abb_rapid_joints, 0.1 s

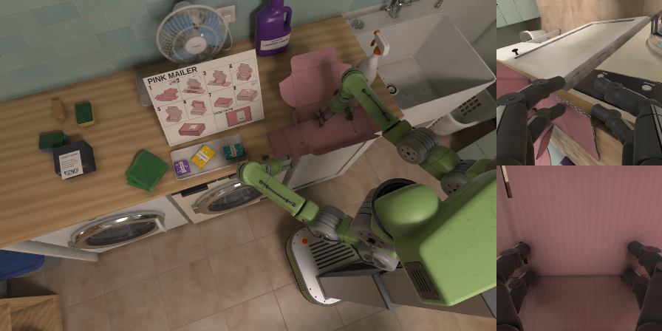R joints -18 8 59 33 43 -124 -27, 554 -42 916, 1 0 -100, 2 100 0, 112, tips 19 -64 147, 18 64 146, -18 64 147, -18 -64 146. L joints 35 -26 66 54 93 -134 -77, 431 241 898, 21 -67 -71, 23 74 -64, 33, tips 18 25 147, 18 -24 147, -18 -25 146, -18 24 146. Torso joints 762. Base. Camera 64 549 2021, 34 -14 -93, -34 -94 2
T_ROB_R: MoveAbsJ [-18.2,8.1,58.6,33.4,43.2,-124.2,-27.5], vmax, fine, tool0;
T_ROB_R: g_MoveTo 111.8;
T_ROB_R: Set_thumb [19.1,-63.9,146.6];
T_ROB_R: Set_index [18.4,63.9,146.4];
T_ROB_R: Set_middle [-18.4,63.9,146.7];
T_ROB_R: Set_ring [-18.4,-63.8,146.1];
T_ROB_L: MoveAbsJ [35.4,-26.3,65.9,54.2,93.5,-133.6,-76.8], vmax, fine, tool0;
T_ROB_L: g_MoveTo 32.7;
T_ROB_L: Set_thumb [18.4,24.6,146.7];
T_ROB_L: Set_index [18.4,-24.1,146.7];
T_ROB_L: Set_middle [-18.4,-24.6,146.3];
T_ROB_L: Set_ring [-18.4,24.1,146.3];
Set_torso [762.3];
Set_base [0.0,0.0,0.0];

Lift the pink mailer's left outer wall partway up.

T_ROB_R: MoveAbsJ [-19.8,9.4,56.0,32.5,39.5,-123.0,-26.5], vmax, fine, tool0;
T_ROB_R: g_MoveTo 109.8;
T_ROB_R: Set_thumb [18.0,-64.0,146.6];
T_ROB_R: Set_index [18.4,61.3,148.1];
T_ROB_R: Set_middle [-18.4,64.0,146.7];
T_ROB_R: Set_ring [-18.4,-63.4,146.4];
T_ROB_L: MoveAbsJ [33.5,-28.2,66.7,55.9,93.0,-132.1,-75.8], vmax, fine, tool0;
T_ROB_L: g_MoveTo 33.0;
T_ROB_L: Set_index [18.4,-24.3,146.5];
T_ROB_L: Set_middle [-18.4,-25.0,146.2];
T_ROB_L: Set_ring [-18.4,24.2,146.3];
Set_torso [761.4];
Set_base [0.0,-0.1,0.0];
